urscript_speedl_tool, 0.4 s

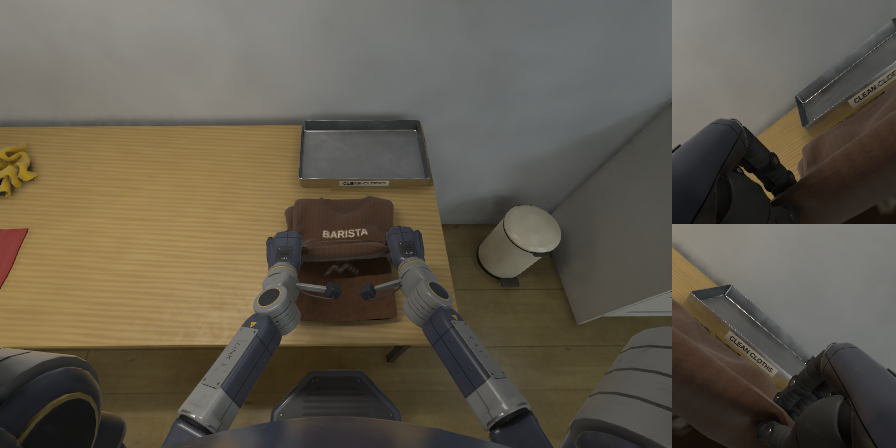R 133 728 355, -2 91 40, -11 -40 91, 2, tips 23 31 124, 21 51 126, 4 46 125, -13 47 122, -27 49 110. L -97 727 345, -3 92 40, 2 40 -92, 3, tips 11 -30 124, 21 -47 125, 5 -49 127, -13 -50 123, -28 -49 109. Base. Head 0 60. Camera 1684, 0 87 50, 100 0 0

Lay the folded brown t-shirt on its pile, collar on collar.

speedl(in_tool([0.008, -0.083, 0.032, 0.00, 0.00, 0.00]), a=5) # right
rq_move(255) # right
set_thumb([0.000, 0.000, 0.000]) # right
set_index([0.000, 0.000, 0.000]) # right
set_middle([0.000, 0.000, 0.000]) # right
set_ring([0.000, 0.000, 0.000]) # right
set_little([0.000, 0.000, 0.000]) # right
speedl(in_tool([0.001, 0.081, 0.032, 0.00, 0.00, 0.00]), a=5) # left
rq_move(255) # left
set_thumb([0.000, 0.000, 0.000]) # left
set_index([0.000, 0.000, 0.000]) # left
set_middle([0.000, 0.000, 0.000]) # left
set_ring([0.000, 0.000, 0.000]) # left
set_little([0.000, 0.000, 0.000]) # left
set_base([0.000, 0.000, 0.000])
set_head([0.00, 0.00])
